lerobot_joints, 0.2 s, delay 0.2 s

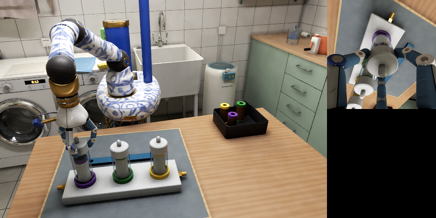R joints 36 52 50 65 -38 78 -166, 624 -117 1046, 1 -1 -100, -100 9 -1, 51, tips 0 -33 146, 30 17 146, -28 17 146. Torso joints 583. Base. Camera 1278 70 1507, -88 11 -47, 13 99 -2
{"j1.pos": 36.4, "j2.pos": 51.6, "j3.pos": 50.0, "j4.pos": 65.3, "j5.pos": -38.2, "j6.pos": 78.3, "j7.pos": -166.0, "grip.pos": 36, "thumb_x.pos": 0.0, "thumb_y.pos": -32.8, "thumb_z.pos": 145.9, "index_x.pos": 30.2, "index_y.pos": 17.3, "index_z.pos": 145.9, "middle_x.pos": -28.4, "middle_y.pos": 16.6, "middle_z.pos": 145.5, "t1.pos": 583.0, "forward.pos": 0.0, "left.pos": 0.0, "turn_left.pos": 0.0}

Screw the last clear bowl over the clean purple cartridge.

{"j1.pos": 36.4, "j2.pos": 52.1, "j3.pos": 49.7, "j4.pos": 65.6, "j5.pos": -38.4, "j6.pos": 77.6, "j7.pos": -166.0, "grip.pos": 25, "thumb_x.pos": 0.0, "thumb_y.pos": -14.1, "thumb_z.pos": 138.7, "index_x.pos": 7.0, "index_y.pos": 1.7, "index_z.pos": 134.9, "middle_x.pos": -7.0, "middle_y.pos": 3.7, "middle_z.pos": 136.8, "t1.pos": 583.0, "forward.pos": -0.1, "left.pos": -0.1, "turn_left.pos": 0.0}
